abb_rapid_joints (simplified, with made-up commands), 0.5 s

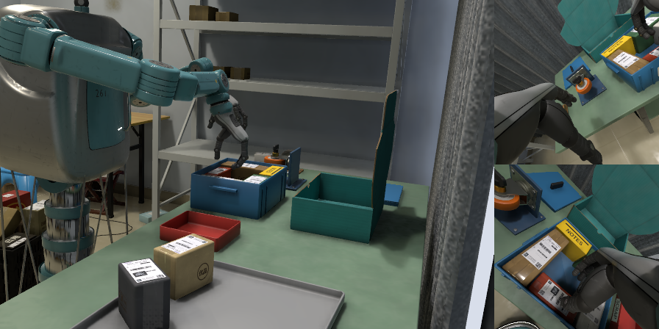R joints 81 -10 -89 74 55 -89 93, 443 124 922, -29 5 -96, 95 -14 -29, 45, tips 15 16 125, 21 76 126, 4 76 125. L joints -20 52 35 134 55 -79 17, 360 415 972, 0 0 -100, -100 0 0, 96, tips 15 12 123, 21 -106 124, 4 -106 125. Torso joints 329. Base. Camera 779 -1197 1229, -20 95 -23, 97 22 5
T_ROB_R: MoveAbsJ [80.9,-9.7,-89.3,74.2,54.5,-89.3,92.8], v10, fine, tool0;
T_ROB_R: g_MoveTo 45.4;
T_ROB_R: Set_thumb [15.1,16.0,124.7];
T_ROB_R: Set_index [20.7,76.3,125.5];
T_ROB_R: Set_middle [3.9,76.4,125.5];
T_ROB_L: MoveAbsJ [-20.4,52.0,35.1,134.1,54.7,-79.0,17.5], v10, fine, tool0;
T_ROB_L: g_MoveTo 96.0;
T_ROB_L: Set_thumb [15.1,12.0,123.1];
T_ROB_L: Set_index [21.2,-105.7,124.2];
T_ROB_L: Set_middle [4.1,-106.2,125.3];
Set_torso [329.0];
Set_base [0.0,0.0,0.0];

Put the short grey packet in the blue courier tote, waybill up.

T_ROB_R: MoveAbsJ [85.7,13.5,-87.1,101.0,56.9,-90.6,86.2], v300, fine, tool0;
T_ROB_R: g_MoveTo 67.9;
T_ROB_R: Set_thumb [15.2,5.2,124.7];
T_ROB_R: Set_index [20.7,88.2,125.5];
T_ROB_R: Set_middle [3.9,88.8,125.5];
T_ROB_L: MoveAbsJ [-20.5,51.9,35.1,134.1,54.7,-78.9,17.4], v10, fine, tool0;
